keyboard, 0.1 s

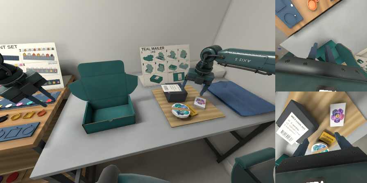R 304 339 452, -2 100 9, 92 6 -40, 88. L -376 287 311, 14 96 23, 50 -27 82, 26. Base. Camera 460, 0 61 80, 100 0 0

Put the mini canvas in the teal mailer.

R> d22 f11 w5 k1 e2
